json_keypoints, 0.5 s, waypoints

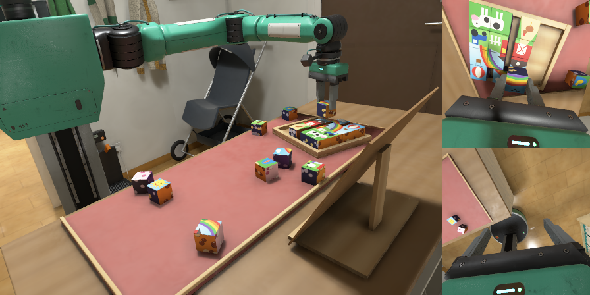R 514 -199 330, 0 0 -100, 0 -100 0, 110. L 435 731 106, -1 0 -100, -100 5 1, 39. Base. Camera 1077 73 385, -83 38 -41, 46 88 -11
{"right": {"points": [514.7, -198.3, 450.5, 514.5, -133.5, 330.4, 514.4, -263.5, 330.6]}, "left": {"points": [436.4, 730.6, 225.8, 405.6, 732.0, 106.1, 464.7, 729.3, 105.5]}, "base": [0.0, 0.0, 0.000]}

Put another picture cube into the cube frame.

{"right": {"points": [514.9, -198.5, 450.3, 514.8, -133.7, 330.3, 514.7, -263.7, 330.4]}, "left": {"points": [421.4, 762.3, 223.1, 392.4, 765.6, 103.4, 447.5, 761.0, 102.7]}}
